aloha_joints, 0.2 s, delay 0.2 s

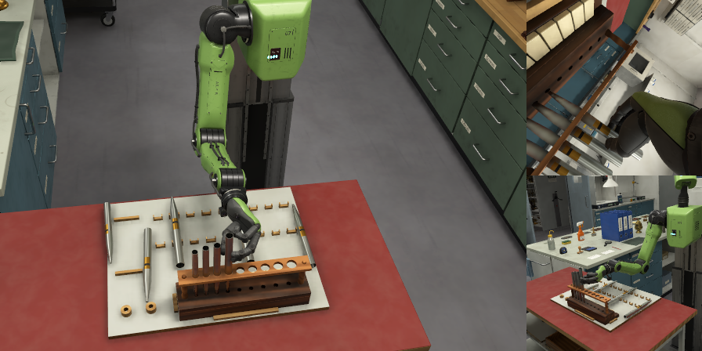R joints 19 9 96 -26 -82, 692 -268 1107, 77 -64 -1, 64 77 -2, 12, tips 15 32 124, 23 59 125, 6 59 125, -9 36 63. Torso joints 797. Base. Camera 1529 -478 2167, -69 23 -68, 25 97 6
[0.331, 0.156, 1.678, -0.459, -1.436, 0.12, 0.015, 0.032, 0.124, 0.023, 0.059, 0.125, 0.006, 0.059, 0.125, -0.009, 0.036, 0.063, 0.797, 0.000, 0.000, 0.000]

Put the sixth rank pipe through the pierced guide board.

[0.320, 0.153, 1.643, -0.415, -1.439, 0.00, 0.018, 0.057, 0.114, 0.022, 0.047, 0.121, 0.005, 0.048, 0.120, -0.009, 0.036, 0.063, 0.797, 0.000, 0.000, 0.000]
